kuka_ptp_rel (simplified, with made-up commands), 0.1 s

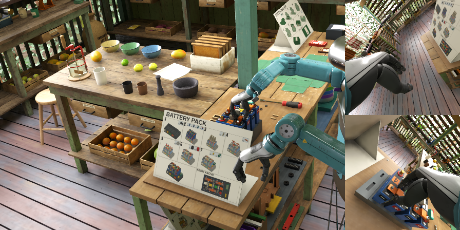R joints 97 36 -79 108 55 -100 86, 543 -161 1044, 0 1 -100, 94 -34 -1, 27, tips 16 25 125, 21 67 126, 4 68 125. L joints 6 106 30 105 99 -77 24, 449 431 1195, 0 0 -100, -100 -1 0, 43, tips 15 -18 125, 21 -76 126, 5 -76 126. Torso joints 288. Base. Camera 372 1424 2036, 25 -82 -51, -97 -22 -12

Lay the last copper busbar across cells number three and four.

R: PTP_REL {A1 0.51, A2 -0.02, A3 0.42, A4 -0.02, A5 0.55, A6 -0.50, A7 -0.25}
R: GRIP(28.2)
L: PTP_REL {A1 0.06, A2 -0.05, A3 0.00, A4 0.03, A5 -0.02, A6 -0.05, A7 0.00}
